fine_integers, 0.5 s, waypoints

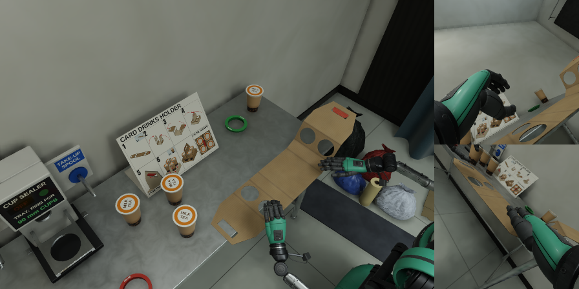R 502 -120 26, 26 20 -94, 80 50 33, 29, tips 55 104 74, 26 143 97, 4 153 102, -17 145 97, -40 123 85. L 573 244 100, 77 -59 -25, -20 15 -97, 42, tips 15 -18 124, 21 -75 125, 4 -75 125, -12 -76 122, -27 -78 109. Base. Camera 261 850 1233, 47 -45 -76, -68 -73 1
50194,-12018,2589,14356,26001,4683,2925,5505,10367,7399,2637,14287,9701,439,15297,10174,-1730,14526,9697,-3972,12305,8541,57346,24392,10030,-9403,19122,-14824,4176,1506,-1832,12434,2088,-7517,12517,401,-7500,12533,-1233,-7591,12177,-2746,-7784,10940,0,0,0

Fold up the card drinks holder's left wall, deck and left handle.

55892,-6949,1119,15962,26386,925,2966,5505,10362,7406,2616,14228,9756,458,15352,10236,-1723,14526,9699,-3975,12275,8607,53238,35249,1032,-12030,15737,-12831,4169,1518,-1798,12438,2085,-7529,12517,400,-7494,12536,-1236,-7572,12174,-2740,-7768,10941,-6,-4,-1
